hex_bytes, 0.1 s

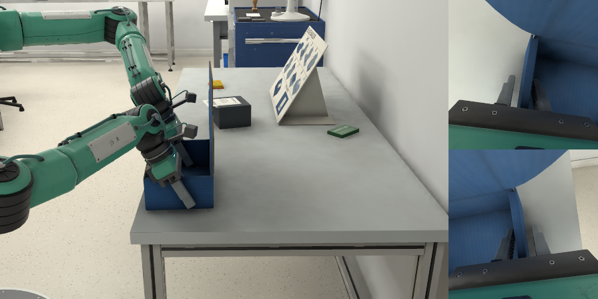R -85 542 1060, 48 88 2, 6 -1 -100, 30. L -102 542 1296, 46 89 3, 5 1 -100, 30. Base. Camera 1349, 0 37 93, 100 1 0

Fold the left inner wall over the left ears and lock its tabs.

7F67FD7AC800800800B977F37FE75B800800800BA9800800800
